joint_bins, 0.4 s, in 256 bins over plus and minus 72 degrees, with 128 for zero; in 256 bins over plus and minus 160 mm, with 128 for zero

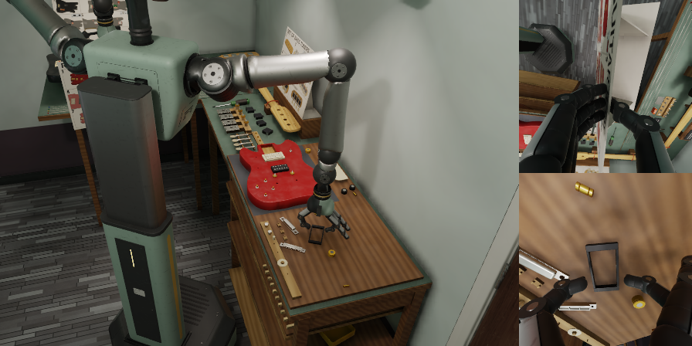R joints -41 111 -51 111 0 -5 -172, 114 -577 39, -7 -2 -100, 9 -100 1, 49, tips 0 -34 130, 23 103 129, 0 33 131, -23 102 129. L joints 157 63 -147 118 -84 21 -3, 433 413 402, 5 5 -100, 72 69 8, 0, tips 0 9 144, 23 -6 146, 0 -6 146, -23 -6 146. Torso joints 870. Base. Camera -1059 -747 1122, 77 26 -59, 33 -94 2

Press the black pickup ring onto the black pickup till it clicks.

116 123 140 123 127 127 128 99 128 128 128 128 128 128 128 128 128 128 128 128 128 128 128 128 128 128 128 0 128 128 128 128 128 128 128 128 128 128 128 128 129 128 128 128
